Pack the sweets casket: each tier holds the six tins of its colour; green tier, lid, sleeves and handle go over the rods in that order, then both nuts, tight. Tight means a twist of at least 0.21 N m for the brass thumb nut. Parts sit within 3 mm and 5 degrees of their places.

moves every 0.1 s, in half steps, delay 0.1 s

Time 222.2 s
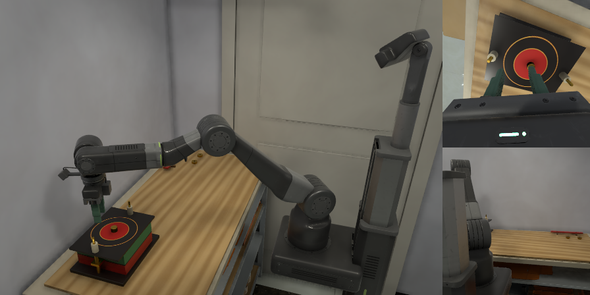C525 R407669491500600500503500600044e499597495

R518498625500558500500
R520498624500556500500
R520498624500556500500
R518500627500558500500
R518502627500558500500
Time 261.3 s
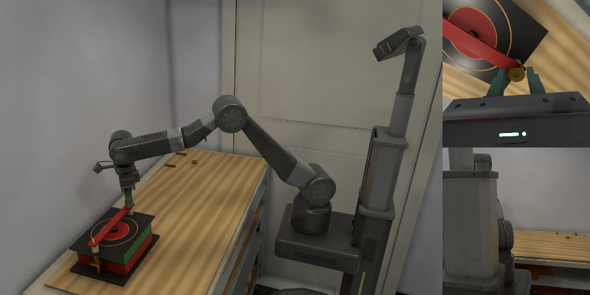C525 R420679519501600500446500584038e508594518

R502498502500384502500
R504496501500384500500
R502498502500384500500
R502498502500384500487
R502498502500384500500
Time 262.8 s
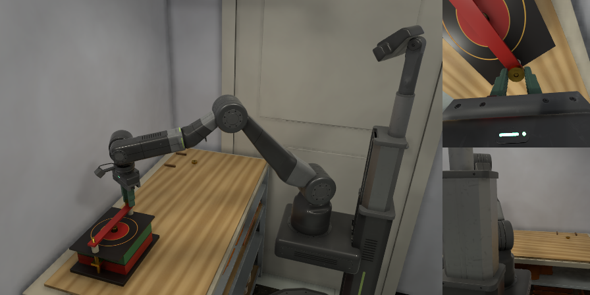C525 R420679519500600500451500587029e508593518

R502498502500618500500
R502498502500618500500
R502498502500616500500
R502498502500616500500
R502498502500616500500
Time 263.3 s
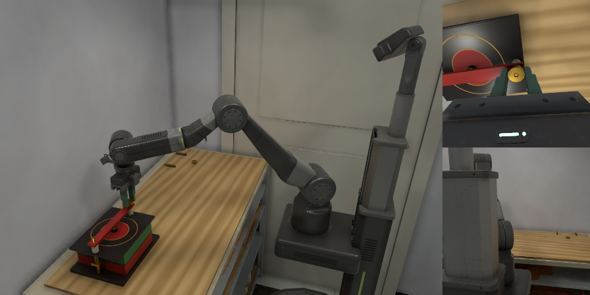C525 R420679519500600500557500582029e509593518

R502498502502616500500
R502498502502616500500
R502498502500618500500
R502498502500618500500
R502498502500616500500
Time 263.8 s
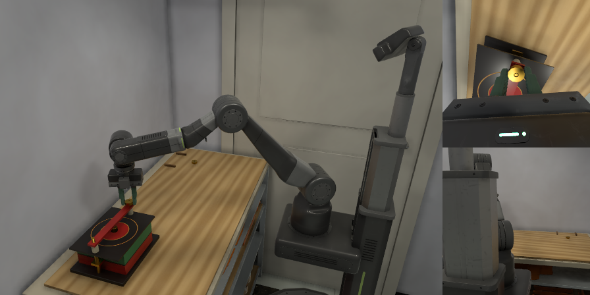C525 R420680519500600500599500485029e508593518

R502498502500616500514
R502498502500616500508
R504498501500600500500
R504498501500518500500
R502498500500430500500
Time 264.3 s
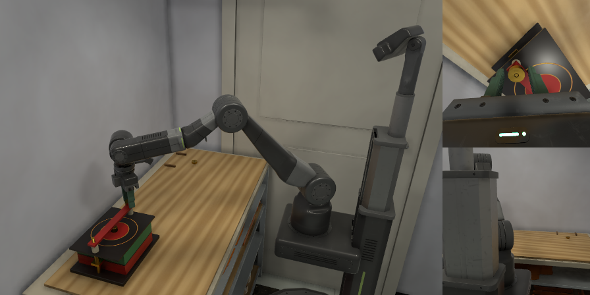C525 R420680519500600500559500419043e509593518

R502498500500390500500
R502498502500384500500
R502498502500384500500
R502498502500384500500
R504498501498384500500
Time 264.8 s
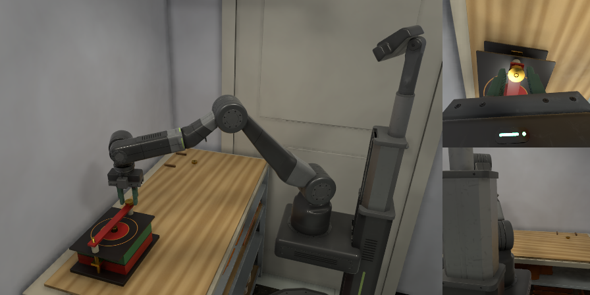C525 R420680519500600500599500514037e508594518

R504498501498384500500
R502498502500384500500
R502498500500382500500
R502498500500382500500
R502498502500384500500
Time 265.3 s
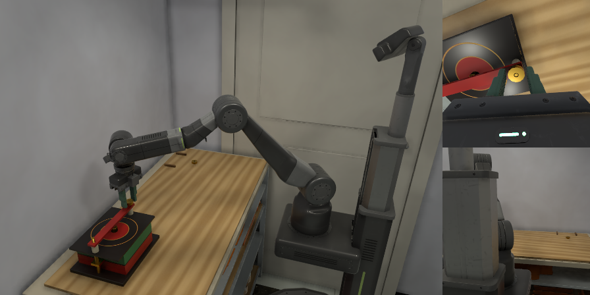C525 R420680519500600500531500595037e508593518

R502498502500384500500
R502498502500384500500
R502498502500384500500
R502498502498384500500
R502498502498384500500
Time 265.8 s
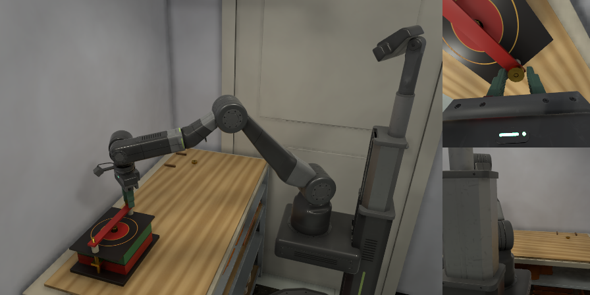C525 R420680519501600500429501570037e508594518

R502498502500384500500
R504498499500384502500
R504498499500384502487
R502498502500384500500
R502498502500392500500
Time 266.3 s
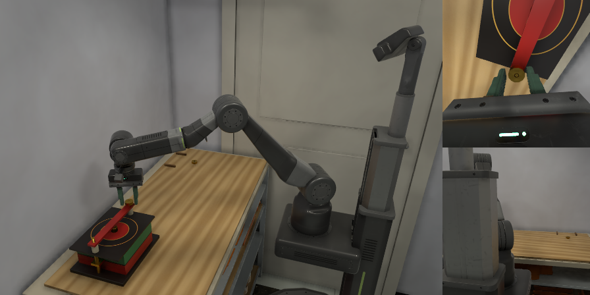C525 R420680519500600500405500467037e508594518

R502498502500432500500
R502496502500476500500
hold
hold
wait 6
R502496502500548502500
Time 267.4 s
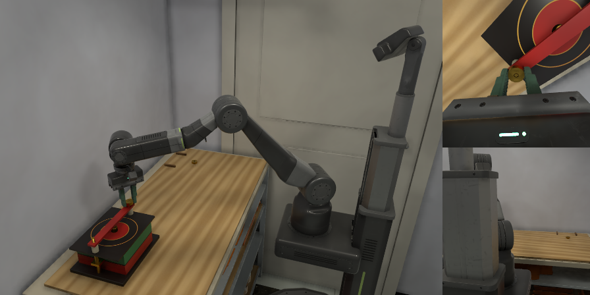C525 R420680519501600500419501441028e508594518

R502496502500598502500
R504496499500616500500
R504496499500616500500
R502496500500616500500
R502496500500616500500
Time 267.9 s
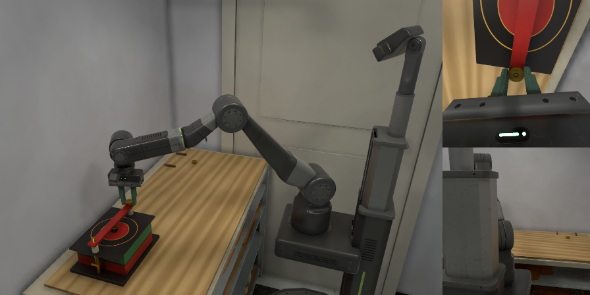C525 R420680519500600500404500528028e509593518

R502496500498616500500
R502496500498616500500
R502496500500618500500
R502496500500618500500
R502496502500616500500
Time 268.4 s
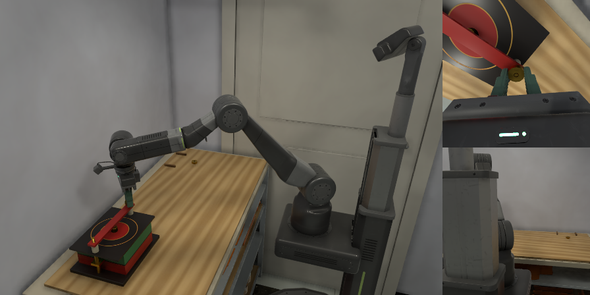C525 R420680519501600500483500599028e509593518

R502496502500616500500
R502496502500616502500
R502496502500616502500
R502496502500616500500
R502496502500618500500
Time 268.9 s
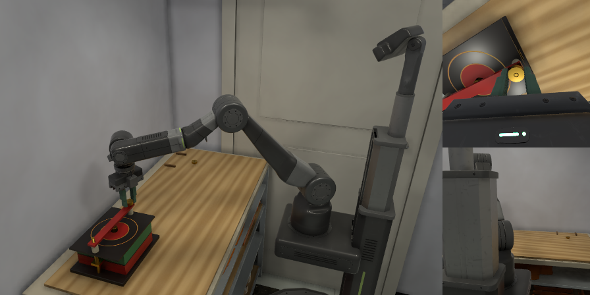C525 R420680519500600500581500559028e509593518

R502496502500618500500
R502496502500616500500
R502496502500616500500
R502496502500616500514
R502496502500616500510
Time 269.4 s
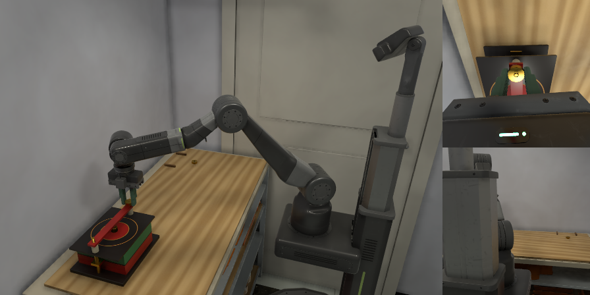C525 R420680519500600500589500454028e508593518

R504496501500600500500
R504496501500518500500
R502500502500430500500
R502500500500392500500
R502498500500384500500
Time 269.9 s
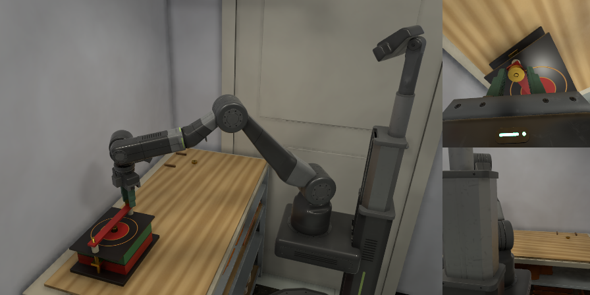C525 R420680519500600500580500441038e508593518

R502498502500384500500
R502498502500384500500
R502498502500384500500
R504498501500382500500
R504498501498382500500
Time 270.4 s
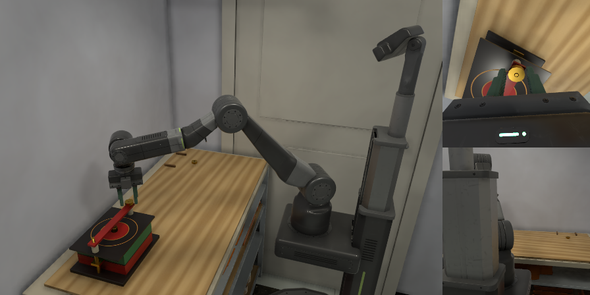C525 R420680519500600500589500545038e509593518

R502498502498384500500
R502498502500384500500
R502498500500384500500
R502498500500384500500
R502498502500384500500
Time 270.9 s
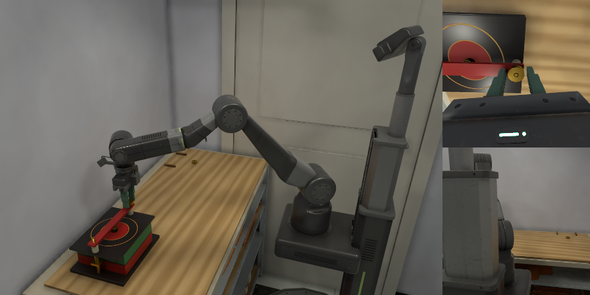C525 R420680519500600500498500600038e508594518

R502498502500384502500
R502498502500384502500
R504498501500384500500
R504498501500384500500
R502498502500384500500
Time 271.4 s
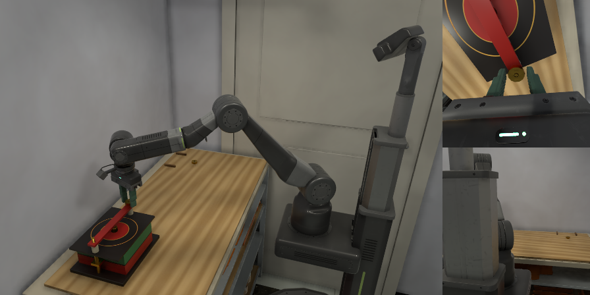C525 R420680519500600500410500543038e509593518

R502496502500382500487
R502498500500382500500
R502498500500400500500
R502498502500482500500
R502498502500570502500
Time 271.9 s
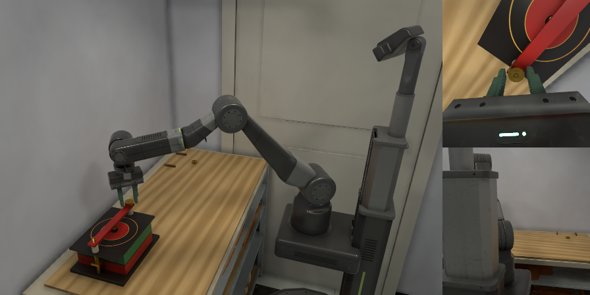C525 R420680519501600500413501450029e508594518

R502498502500610502500
R502498502500618500500
R502498502500618500500
R502498502500616500500
R502498502500616500500
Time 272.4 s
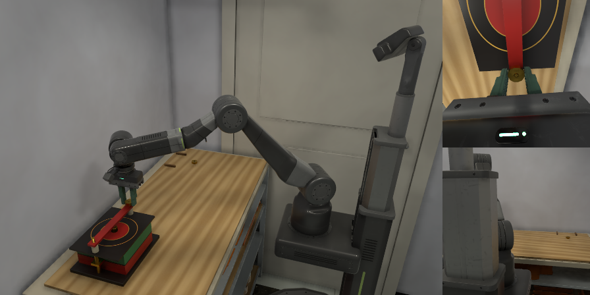C525 R420680519500600500413500549029e508594518

R504498501500616500500
R504498501500616500500
R504498501500618500500
R504498501500618500500
R504498501500616500500
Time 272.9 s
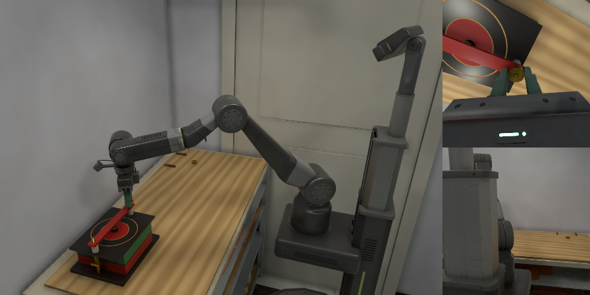C525 R420680519500600500505500600029e508593518

R504498501500616500500
R504498501500616500500
R504498499500616500500
R504498499500616500500
R504498499500616500500
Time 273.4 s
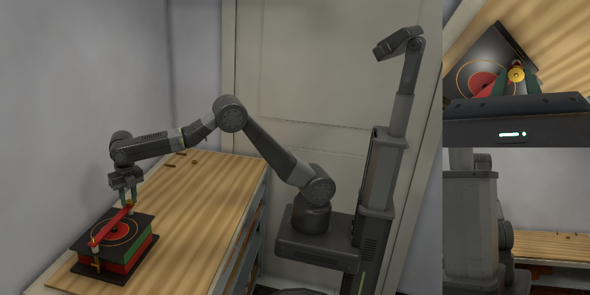C525 R420680519500600500592500540029e509593518

R502498500500616500500
R502498500500618500500
R502498500500618500514
R502498500500616500508
R502498500500608500500
